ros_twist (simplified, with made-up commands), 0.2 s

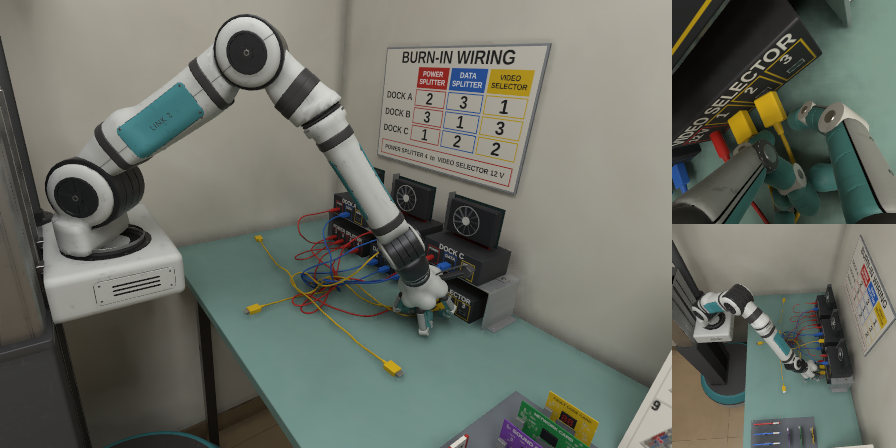R 653 -295 818, 61 7 -79, -79 9 -60, 39, tips 0 28 100, 18 -6 146, 16 22 108, -16 22 108, -16 -5 147. Base. Camera 16 -758 1305, 56 75 -36, 81 -58 6

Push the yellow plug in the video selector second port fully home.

twist: {linear: {x: -0.008, y: 0.004, z: 0.001}, angular: {x: -0.21, y: 0.00, z: -0.09}}
gripper: {position: 0.038}
thumb: {thumb_x: 0.000, thumb_y: 0.000, thumb_z: 0.000}
index: {index_x: 0.000, index_y: 0.000, index_z: 0.000}
middle: {middle_x: 0.000, middle_y: 0.000, middle_z: 0.000}
ring: {ring_x: 0.000, ring_y: 0.000, ring_z: 0.000}
little: {little_x: 0.000, little_y: 0.000, little_z: 0.000}
cmd_vel: {linear: {x: 0.000, y: 0.000}, angular: {z: 0.00}}
